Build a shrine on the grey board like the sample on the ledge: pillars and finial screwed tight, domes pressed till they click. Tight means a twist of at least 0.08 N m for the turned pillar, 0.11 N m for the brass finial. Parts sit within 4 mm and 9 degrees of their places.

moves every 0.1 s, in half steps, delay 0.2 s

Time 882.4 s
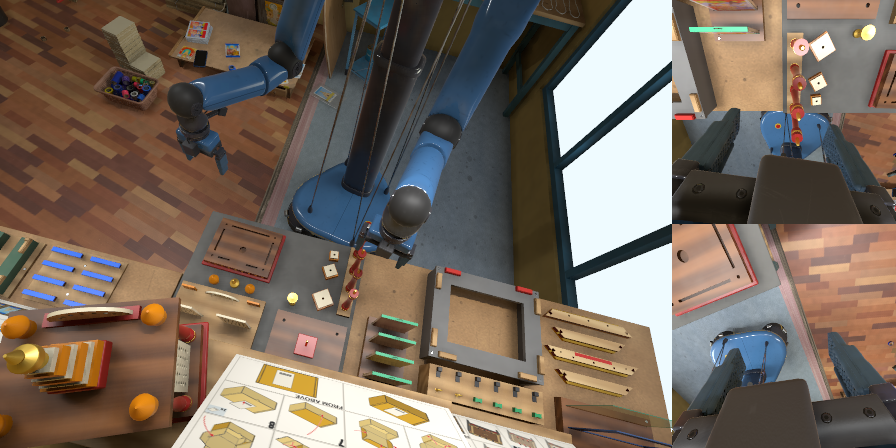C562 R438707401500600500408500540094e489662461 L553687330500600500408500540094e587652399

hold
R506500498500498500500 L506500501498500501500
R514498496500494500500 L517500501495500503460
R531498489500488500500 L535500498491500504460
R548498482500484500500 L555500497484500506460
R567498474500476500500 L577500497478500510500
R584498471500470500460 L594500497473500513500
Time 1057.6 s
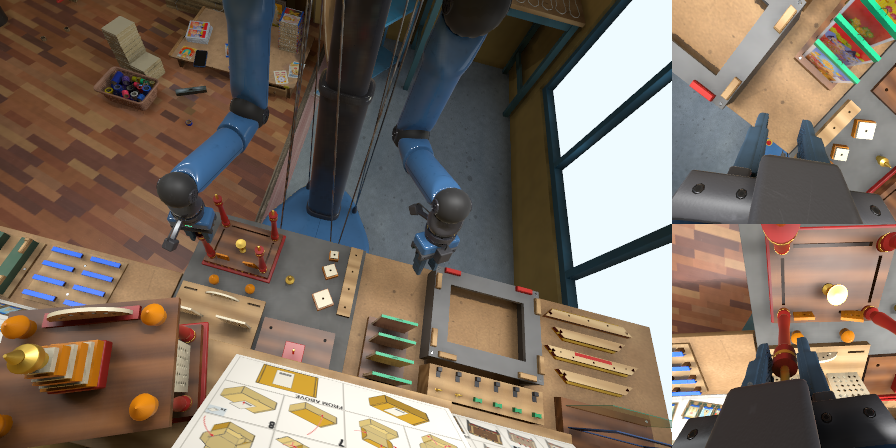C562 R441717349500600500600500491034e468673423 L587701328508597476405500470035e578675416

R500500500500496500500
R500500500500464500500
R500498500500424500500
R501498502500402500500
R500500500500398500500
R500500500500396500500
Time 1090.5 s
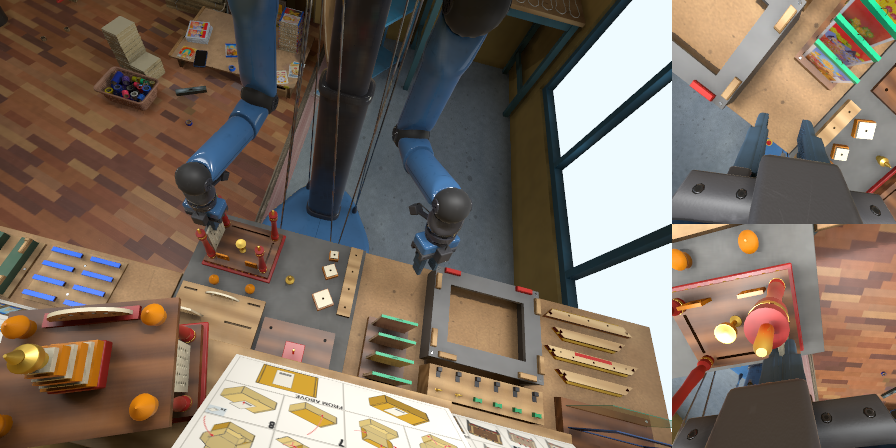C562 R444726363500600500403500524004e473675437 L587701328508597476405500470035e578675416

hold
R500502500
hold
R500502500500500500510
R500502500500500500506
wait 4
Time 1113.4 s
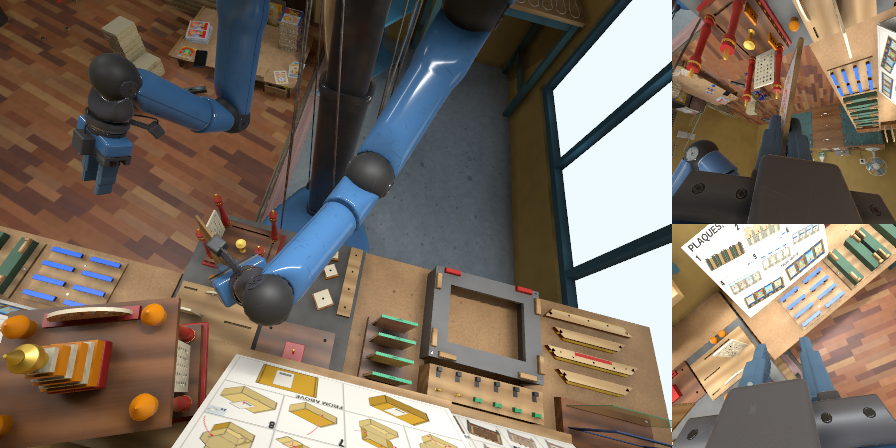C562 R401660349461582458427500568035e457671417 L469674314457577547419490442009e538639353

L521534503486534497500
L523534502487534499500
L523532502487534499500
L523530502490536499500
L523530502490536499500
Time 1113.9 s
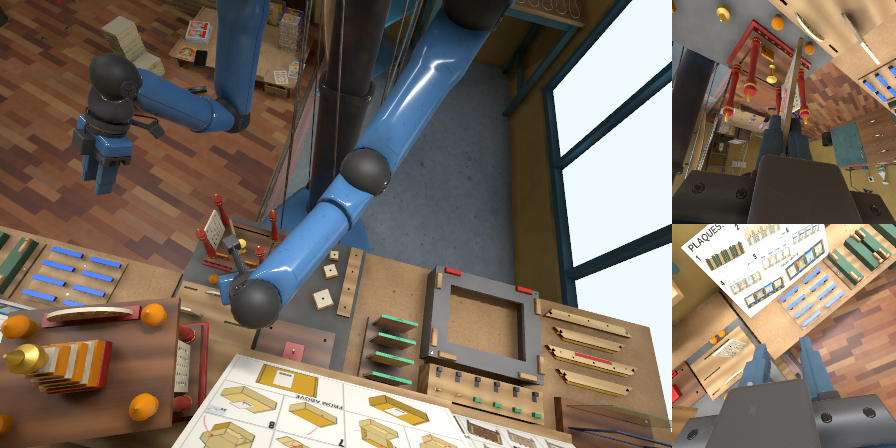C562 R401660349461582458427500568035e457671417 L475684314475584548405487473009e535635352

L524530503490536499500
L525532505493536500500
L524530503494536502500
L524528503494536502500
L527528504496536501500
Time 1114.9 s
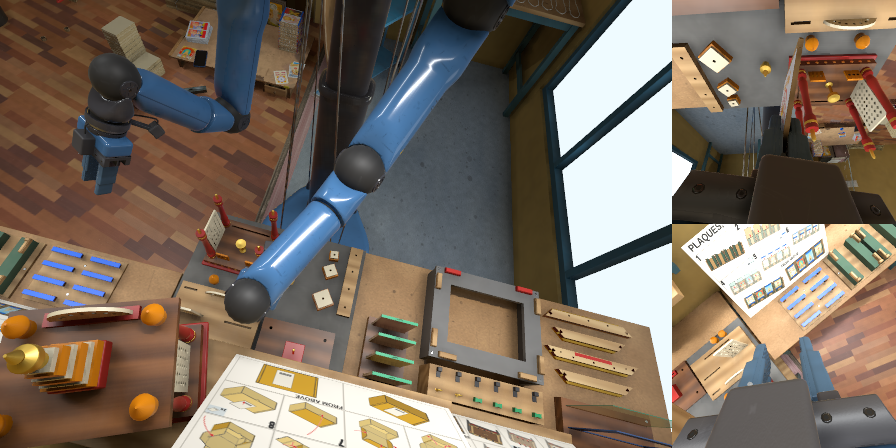C562 R401660349461582458427500568035e457671417 L487700316505590543409486539009e532635353

R531514482503474498500 L525520505499536498500
R540518478506468498500 L527520504501536497500
R547520476506466498500 L526518502499536496500
R548522475506464498500 L524516503501536494500
R547520476506462501500 L525516505501536494500
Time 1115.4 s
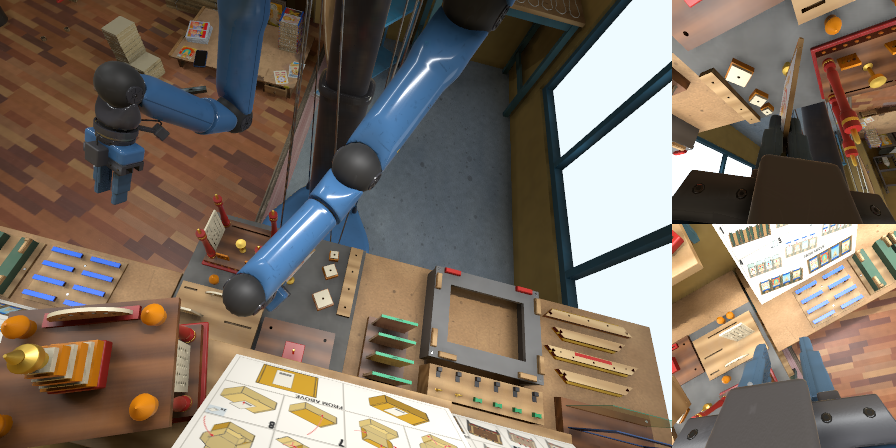C562 R409664345472584454414498550035e458671417 L495707317523590538431488571009e531636355

R547520476506462501500 L525514505501536494500
R547520476507464500500 L525514505500536493500
R547520476507464500488 L521512503500536493500
R547520476506462501500 L521514503500536493500
R547520476506462501500 L523512502500536493500
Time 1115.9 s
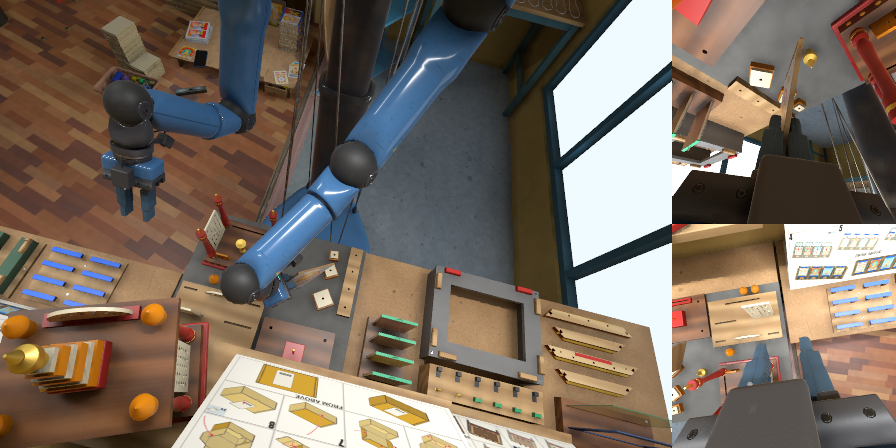C562 R422670338488587452402496517035e460672417 L502711318539588527459490591009e530640359

R548520478506464501500 L521510503499536491500
R548518478505464504500 L520508501498536489500
R548518478505464504500 L520508501498536489500
R546518479505464504500 L518508502499536491500
R546518479505462504500 L518508502498536489500
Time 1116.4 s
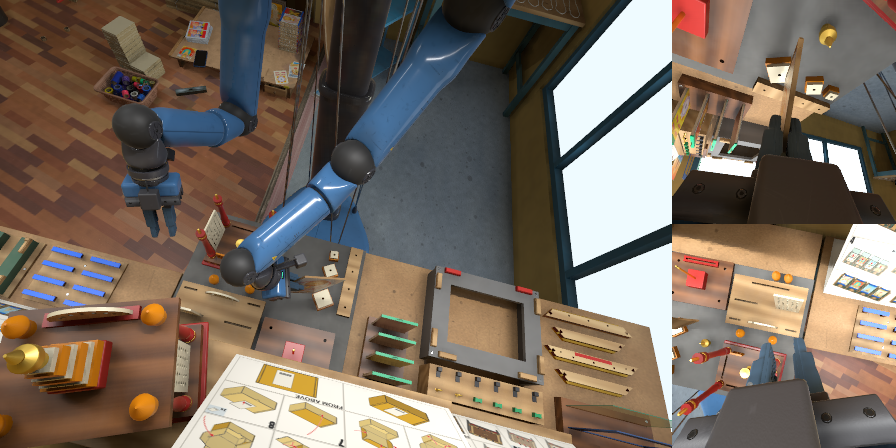C562 R435676331503590456402493481023e461671415 L508714318553584510492493599009e531646366

R546518479505462504500 L517508501496536491500
R546518479505464504500 L516506499496536491500
R546516479503464505500 L514504500493534490500
R544516480503464505500 L514504500493534490500
R545516482503464505500 L513504498493536490500
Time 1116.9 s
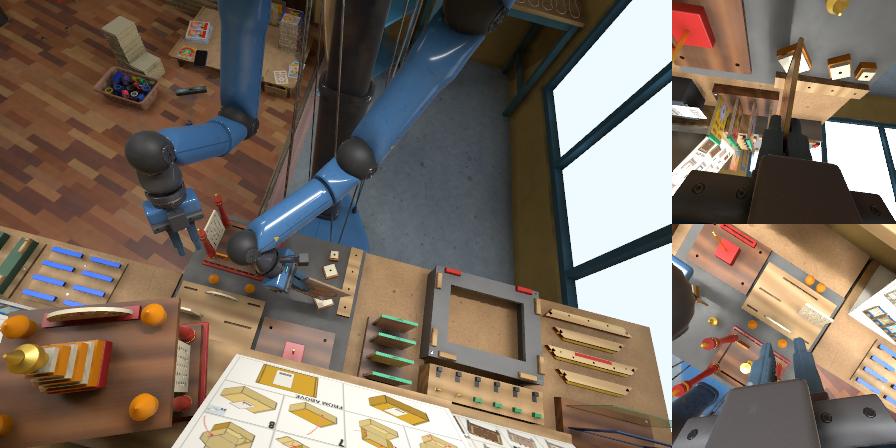C562 R447681325513592463415492448023e463670410 L512716318560579488526495596009e536655376

R545514482503462505500 L511504498494536492500
R545514482503462505500 L512504499494534492500
R543514481502464506500 L510504501492534491500
R543512481502464506500 L509502499490536492500
R544512483502464506500 L508502497490536492500
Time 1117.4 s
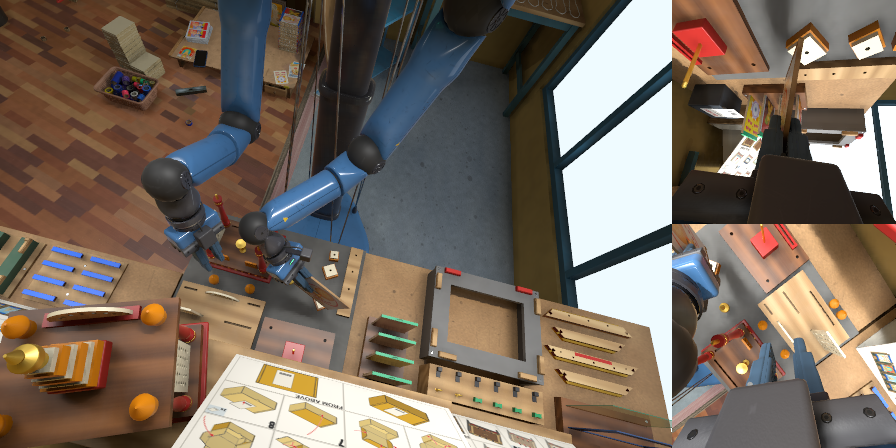C562 R460685319520594472439490421023e464668405 L515718317558573464556497583009e543663386

R543512486502464506500 L506502498490536492500
R542512487502464506500 L504502499491534494500
R540510485501464504500 L504500499491534494500
R540508485499464506500 L504500499489536495500
R540508485499464506500 L503500498489536495500
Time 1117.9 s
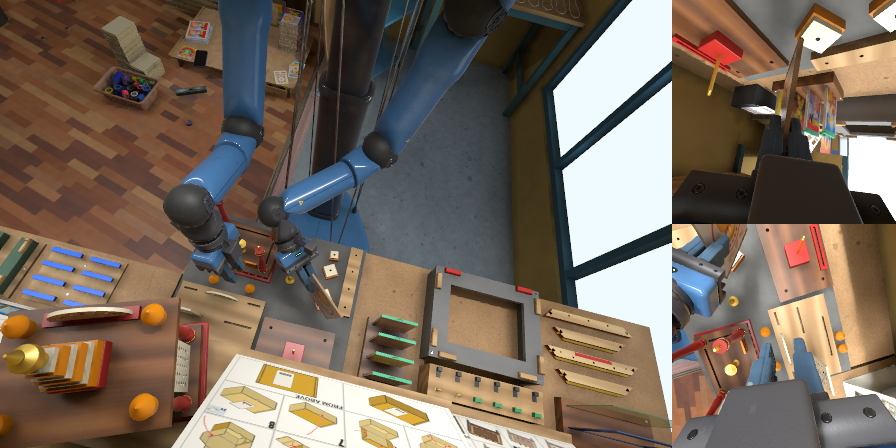C562 R472689315523596482471489405023e467666398 L517718317546565440580499559009e554670397

R540508488500464507500 L502500499488534496500
R538508489500464507500 L500500500489534498500
R538506489499462506500 L501500502489536498500
R537506490501462504500 L500500500489536498500
R535504491499464506500 L500500500489532498500
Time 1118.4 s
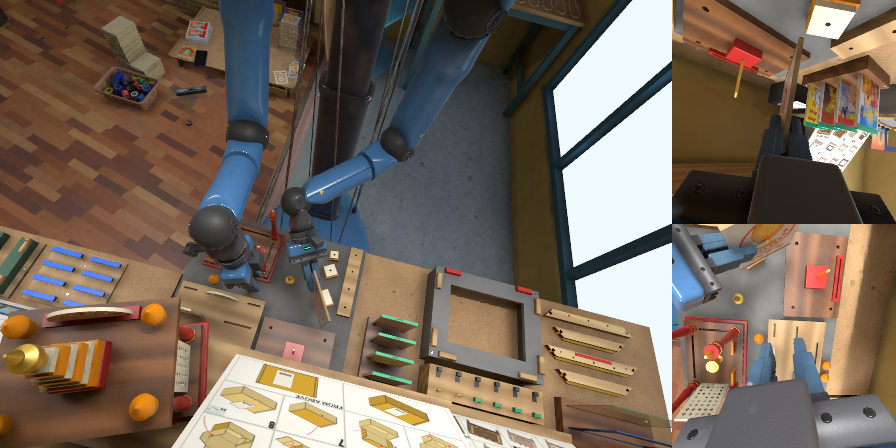C562 R483692311522597489506488401023e471663392 L517719317524557421596500529009e567674406

R536504493499464506500 L500500500490526499500
R536504493499464506500 L499500503493518500500
R534502494499464506500 L499498503497510499500
R533502495499464506500
R531502496499464506500
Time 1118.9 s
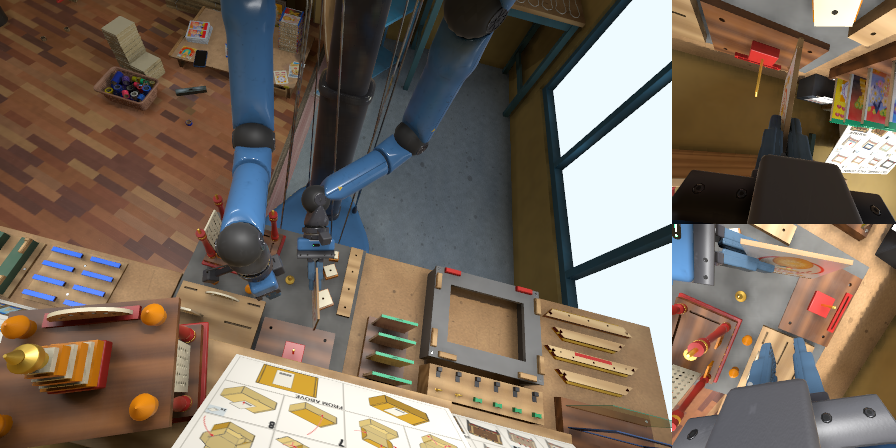C562 R493693308519598497541489409023e476660387 L517719317504550414600500505009e578675414

R532502498499464506500 L500500500
R531502499497464507500 L500500500
R531500499496462505500
R529500500498462504500
R529500500499464506500
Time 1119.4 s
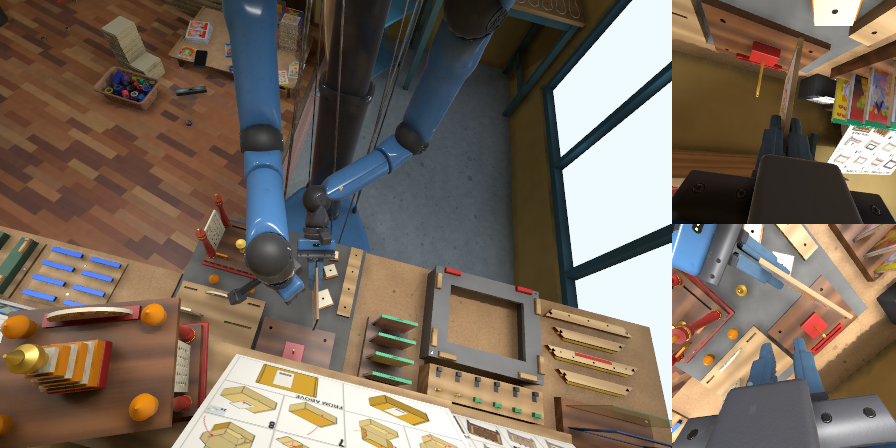C562 R500694307514599501568491427023e481657383 L517719317504550414600500504009e579675414

R527500501497464507500
R527500501497464507500
R527500504496464505500
R527500504496464505500
R519500504498472504500
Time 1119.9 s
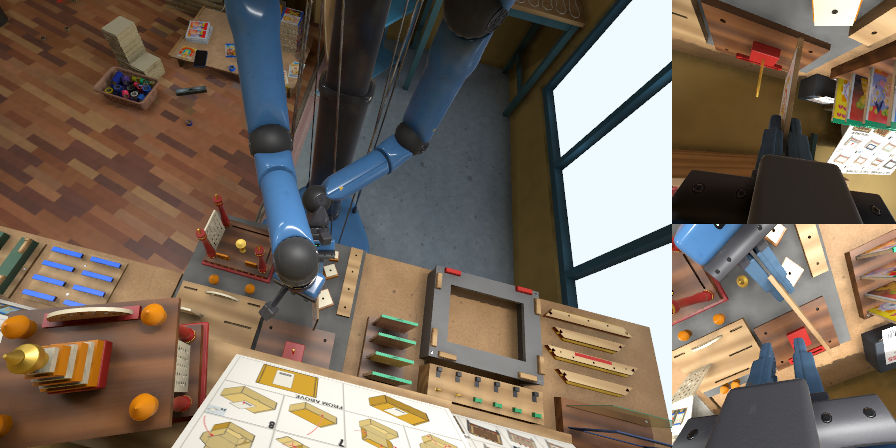C562 R509694307507600503591494459023e486655381 L517719317504550414600500504009e579675414

hold
hold
R500500500500500500500
hold
R506500501498492501500
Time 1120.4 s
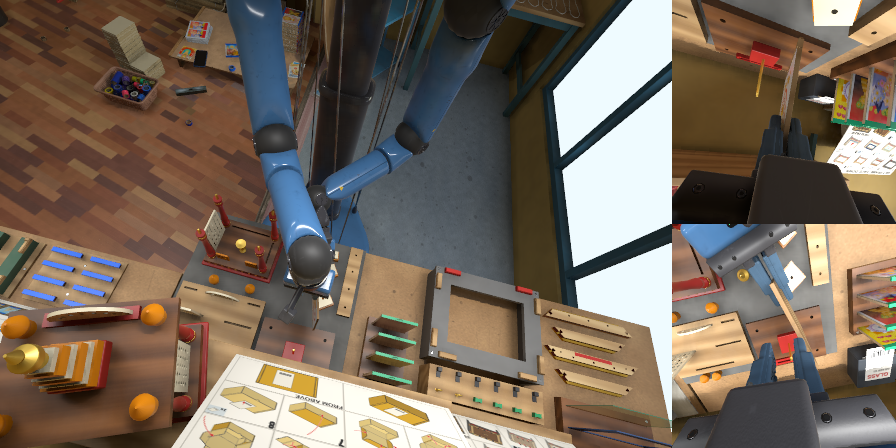C562 R512694308505600502596496474023e488654381 L517719317504550414600500504009e579675414

R515502504498476504500
R521504506496468505500
R522506504496468505500
R518508505498472504500
R509510503498482501500
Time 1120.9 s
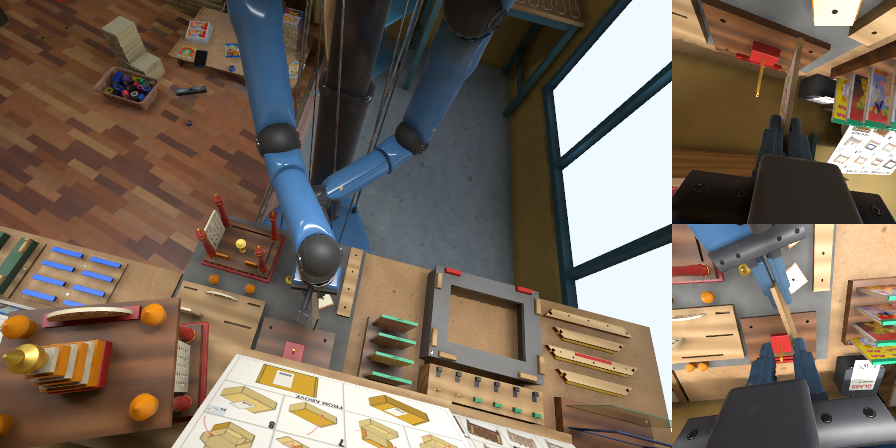C562 R516695308502600501600498492023e490654382 L517719317504550414600500504009e579675414

R504508502498492501500
hold
hold
hold
R500508500
R500516500
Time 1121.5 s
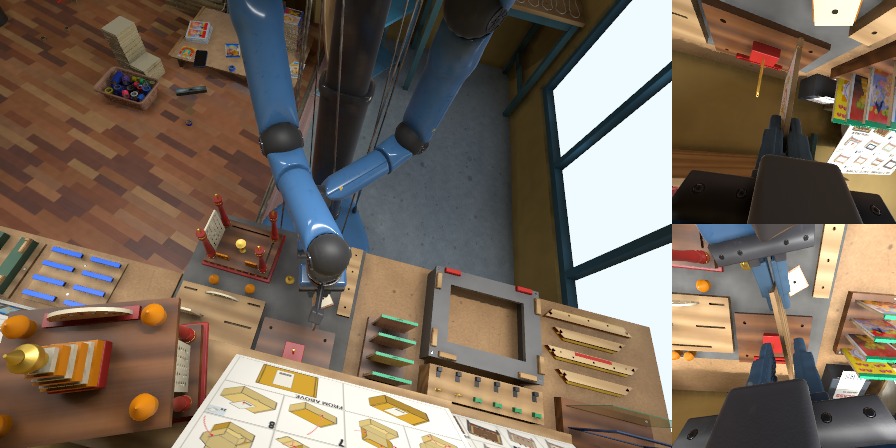C562 R518697309500600500600500504023e492655383 L517719317504550414600500504009e579675414

R500528500
R498534501500498500500
R498528501
R500518500
R501508502
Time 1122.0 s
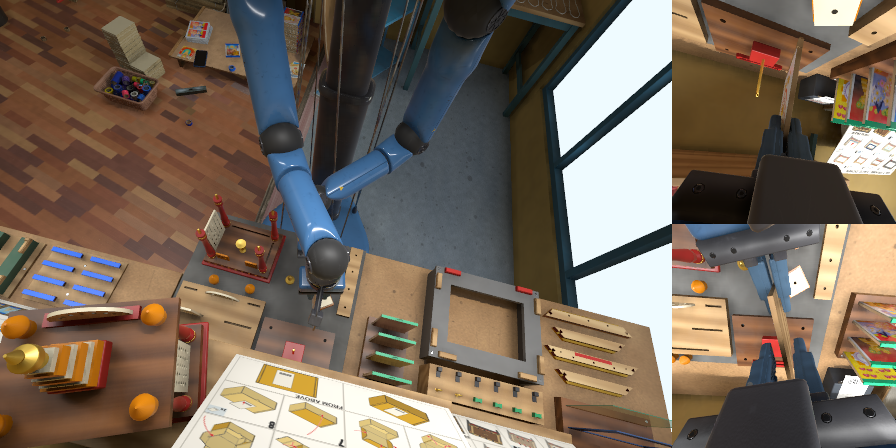C562 R518702309500600500600500504023e492655384 L517719317504550414600500504009e579675414

hold
hold
R500498500500500500477
hold
R500500500
hold
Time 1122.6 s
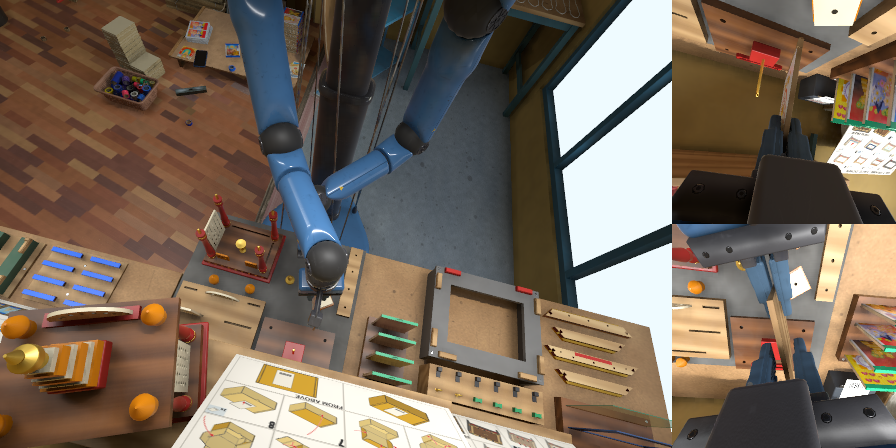C562 R518705309500600500600500504023e491655384 L517719317504550414600500504009e579675414

hold
hold
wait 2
L500500500500502500515
hold
hold
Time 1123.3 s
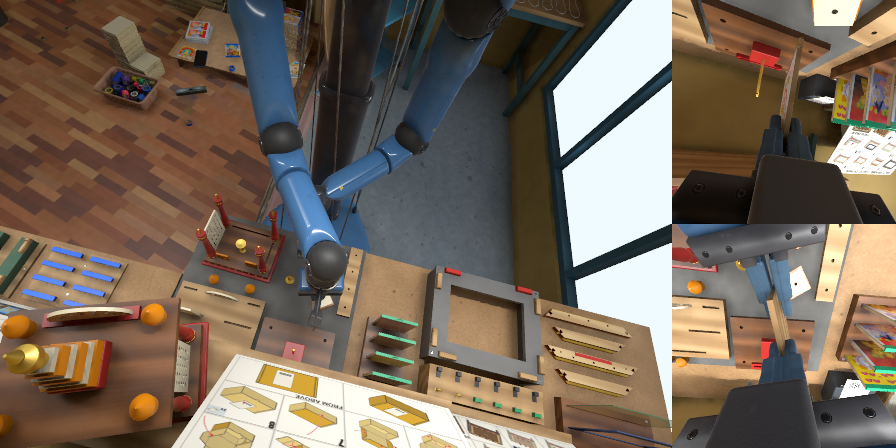C562 R518705309500600500600500504004e491655384 L517719317504550414600500504009e579675414

hold
hold
hold
L499496506
L500492514
L500484529
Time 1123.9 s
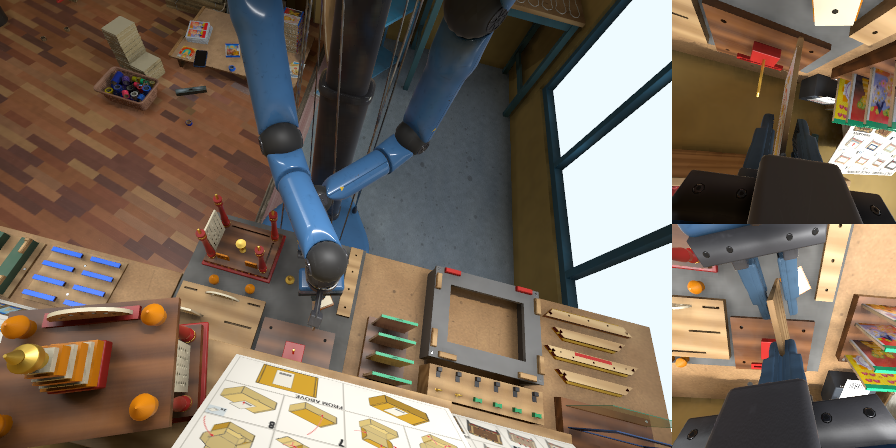C562 R518705309500600500600500504004e491655384 L517719317503550414600500504024e579675414

L498474544
L498472547
L499476542
L505480533498498501497
L514488524
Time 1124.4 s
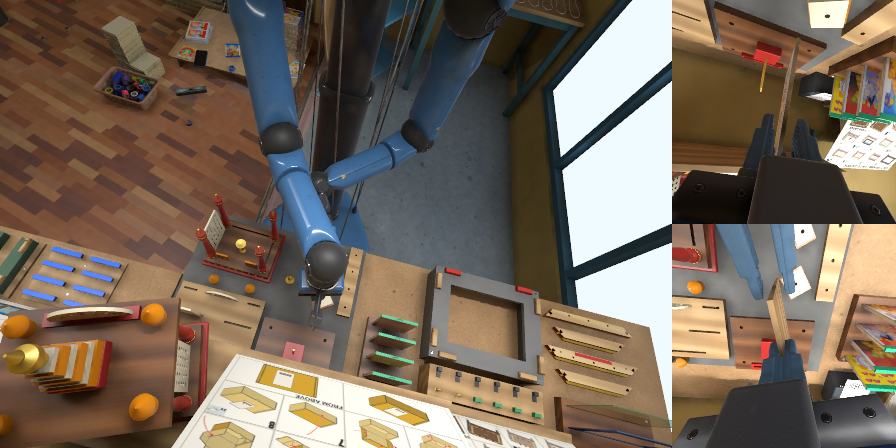C562 R518705309500600500600500504004e491655384 L517714325503550414600500504024e584675417

L529496512500500500500
L549500498
R498498501502504499500 L558500486
R495496503502510499500 L555500478
R486496504503518501500 L543502478
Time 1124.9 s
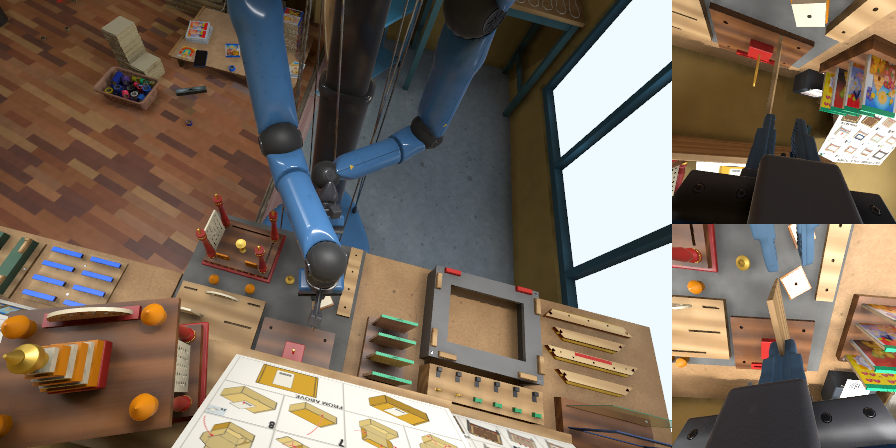C562 R518705309500600500600500504004e491655384 L524711330503550413600500504021e591674421

R477496506504526499500 L529502486
R474494505506534498500 L514500493
R474492505505538497500 L505498497
R474490505503538498500
R474492505504536499500
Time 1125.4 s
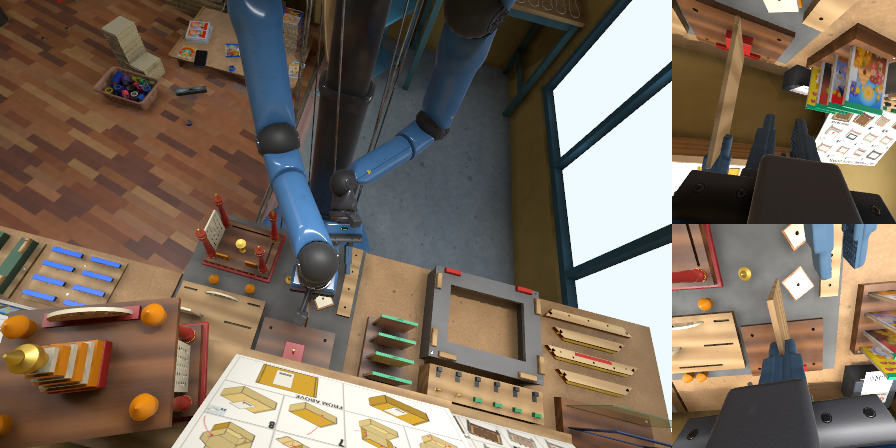C562 R514704310501600503599499488004e489656384 L534712326503550413600501504021e594672426

R474492505506536498500
R474494505505538497500 L500500500
R476494504502538496500
R473494503503536498500
R473494503503536498500
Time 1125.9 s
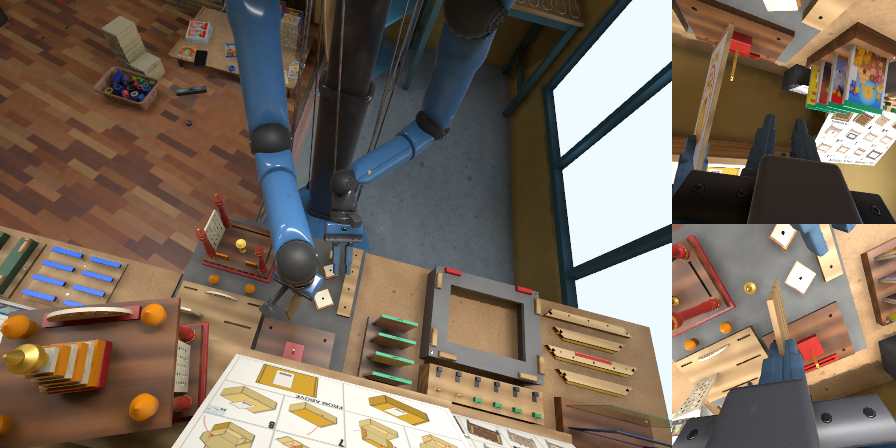C562 R507702311506600506587498450004e485657384 L534712326503550413600501504021e594672426

R477494501502538496500
R477494501502538496500
R476494504502536496500
R476494504502536496500
R476494504502538499500
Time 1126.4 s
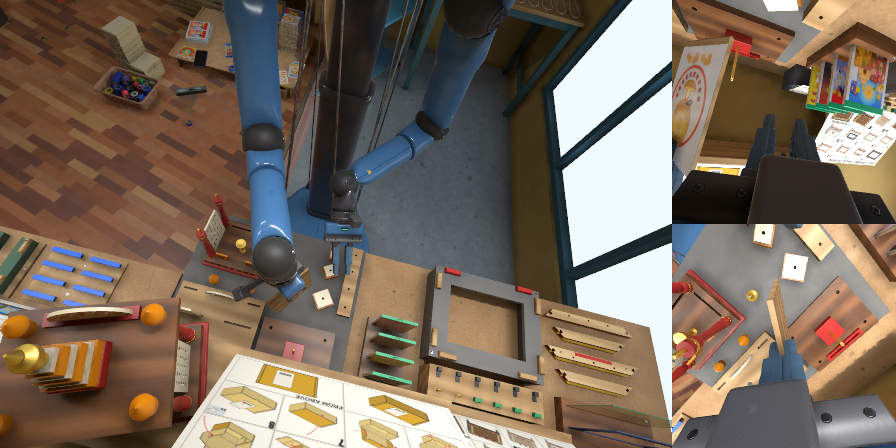C562 R500701312511599506563497422004e481659386 L534712325503550413600501504021e594672426

R476494504502538499500
R477494506501536497500
R477494506501538497500
R479494504502538496500
R477494506502536496500
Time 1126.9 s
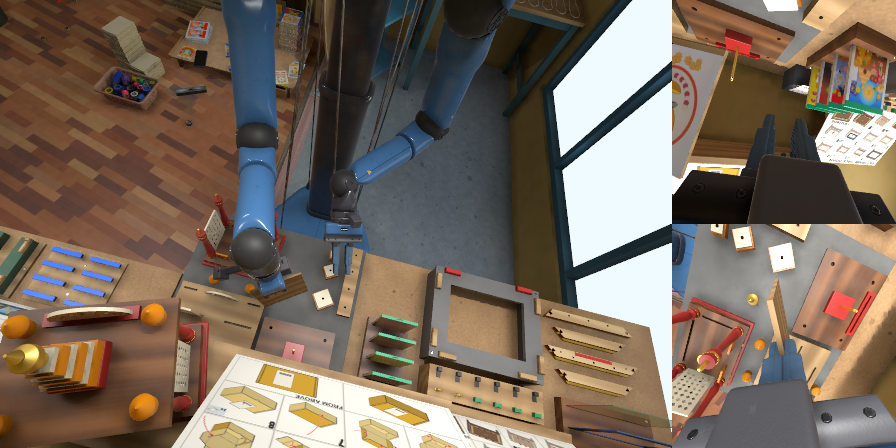C562 R493699313515599502532497405004e477661389 L534712325503550413600501504021e594672426

R477494508501536497500
R479494509501538497500
R479494509501538497500
R479494512501538497500
R480494513501538497500
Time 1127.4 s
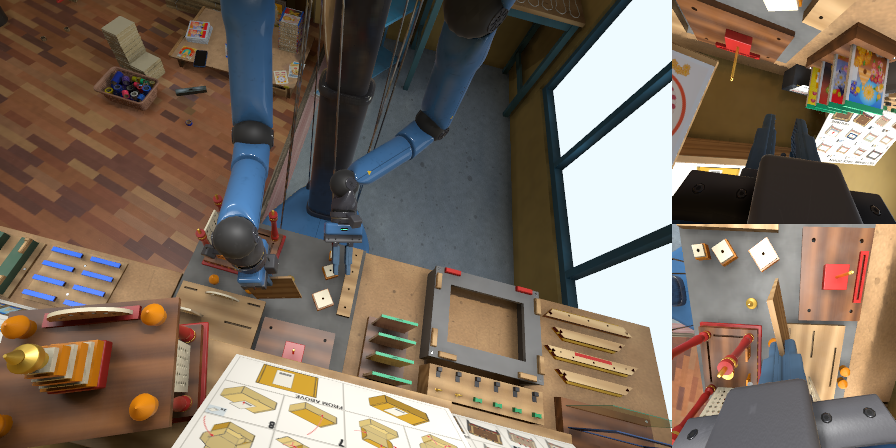C562 R487698315518598498500498400004e474664393 L534712325503550413600500504021e594672426

R481494515501536497500
R481494515499536498500
R481494518501538497500
R481494518501538497500
R482496519501536497500
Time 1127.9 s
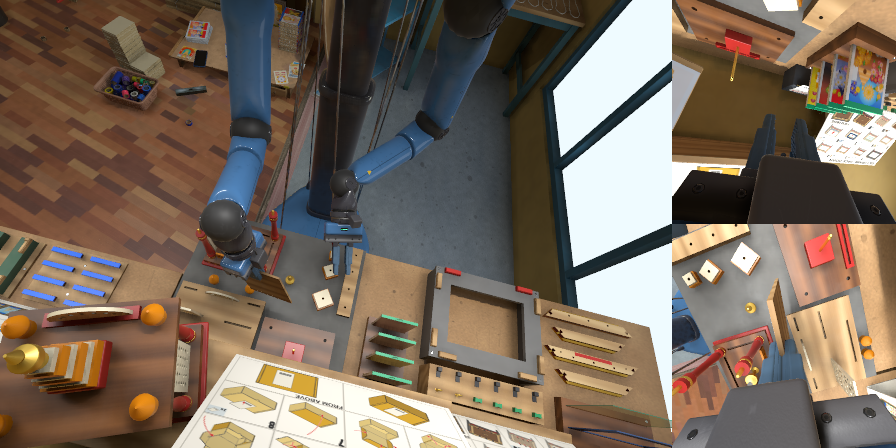C562 R482696318519598491464498407004e472667399 L534712325503550413600500504021e594672426

R484494523501536497500
R485494524501538497500
R485496524501538497500
R483496526501538497500
R484496527502536499500
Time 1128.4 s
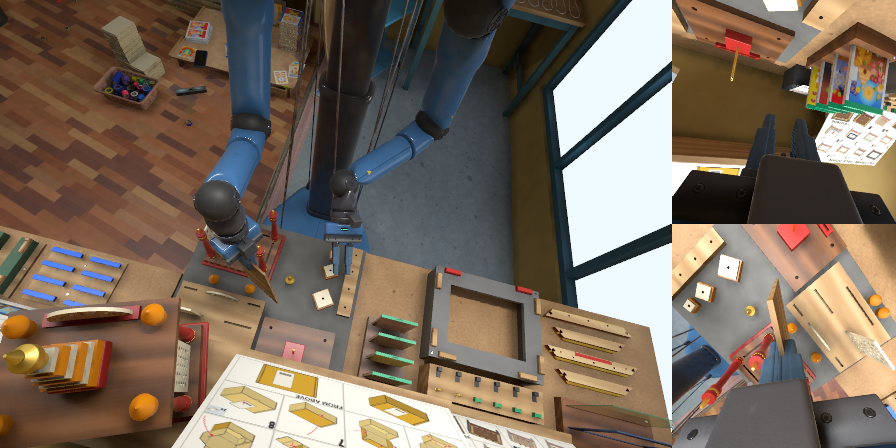C562 R477695324516597484430500428004e471670407 L534712325503550413600500504021e594672426

R486496529502536499500
R488496529501538497500
R488496529501538497500
R487498531501536497500
R488498532501536497500
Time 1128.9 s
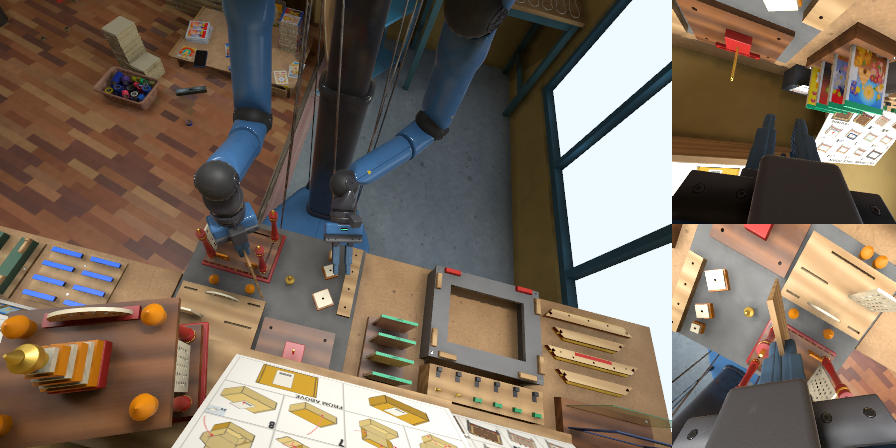C562 R473694332512597479409502458004e471672416 L534712325503550413600500504021e594672426

R489498531501538497500
R491498533501538497500
R491500533501538497500
R491500533501538497500
R493502533503536498500
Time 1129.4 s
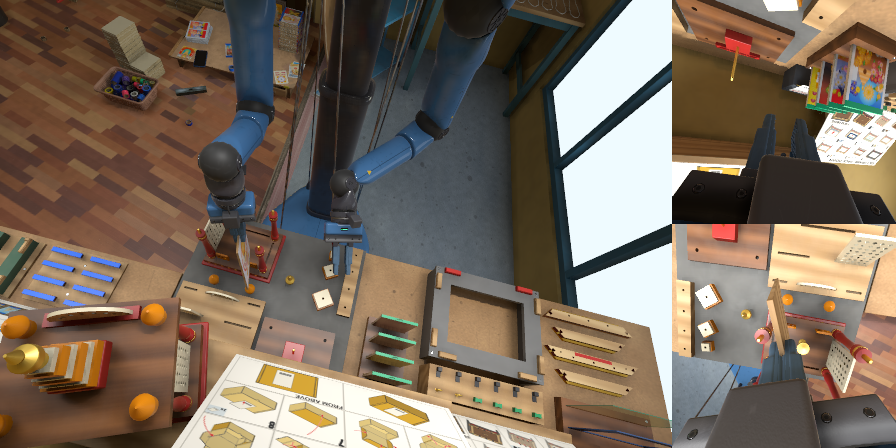C562 R469694341506597476400505493004e472674425 L534712325503550413600500504021e594672426

R494502535503536498500
R493502533501538497500
R495504532501538497500
R495504532502536496500
R497504531502536496500
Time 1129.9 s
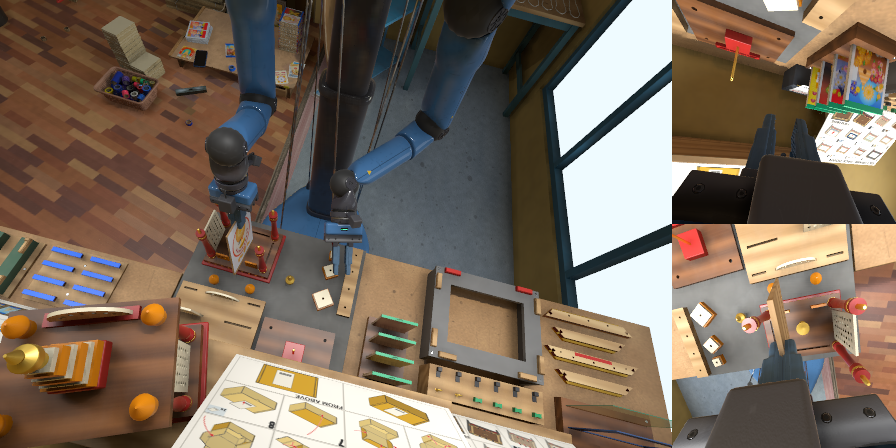C562 R467694350500597476404507529004e472675434 L534712325503550413600500504021e594672426

R497506531502538496500
R498508530502538496500
R498508530502536496500
R499510527502536496500
R498510526504538495500
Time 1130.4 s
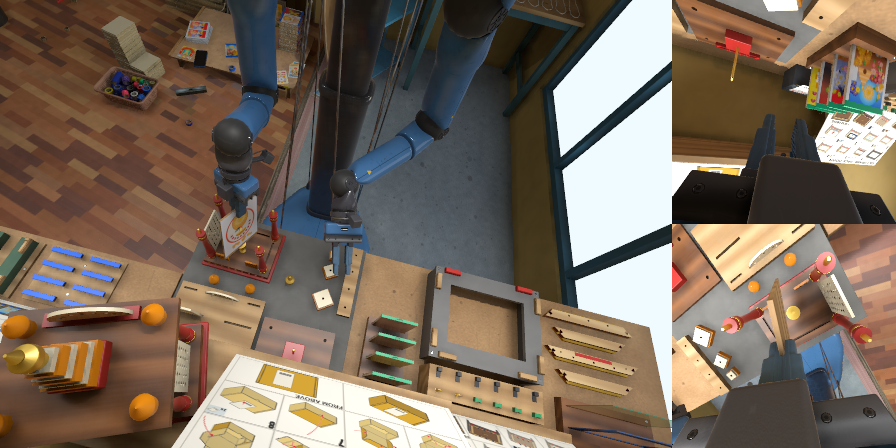C562 R466696358496598479419509558004e473675442 L534712325503550413600500504021e594672426

R499510524504538495500
R501512523501536494500
R502514521501536494500
R502514521504538495500
R502516518506538494500
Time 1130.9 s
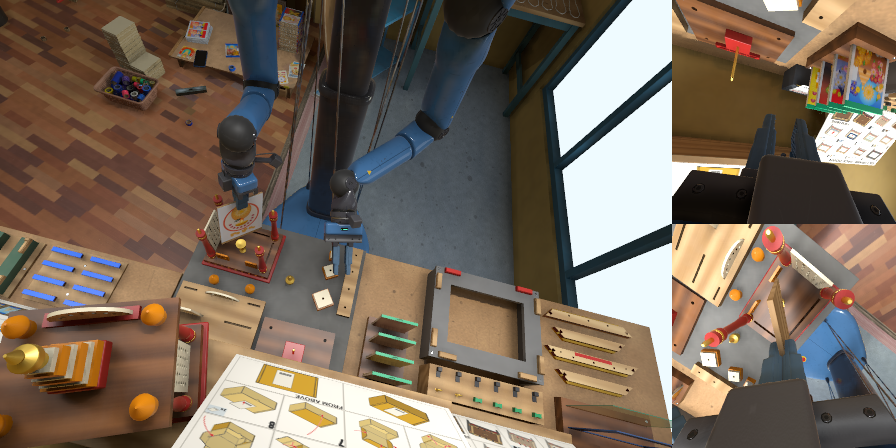C562 R466699365493598483448511585004e473674448 L534712325503550413600500504021e594672426

R503516515506536494500
R502518513506536494500
R502518511506536494500
R501518509506534494500
R502518506504532495500
